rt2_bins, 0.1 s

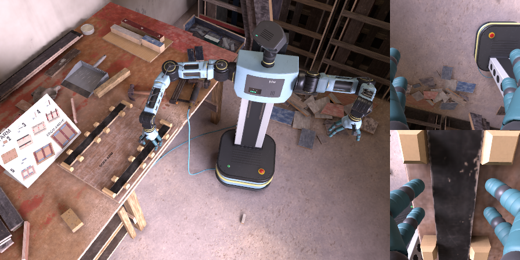R 414 -569 841, 3 -1 -100, -33 -94 0, 63, tips 19 -40 131, 19 40 131, -19 43 131, -19 -45 131. L 310 421 1043, 0 0 -100, 0 -100 0, 112, tips 19 66 131, 19 -66 131, -19 -66 131, -19 66 131. Base. Camera 1373 -121 2382, -58 -12 -81, -19 98 -1

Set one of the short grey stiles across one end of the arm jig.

0 128 128 142 128 131 128 110 128 128 128 128 128 128 128 128 128 128 128 128 128 128 128 128 128 128 0 128 128 128 128 128 128 128 128 128 128 128 128 128 128 128
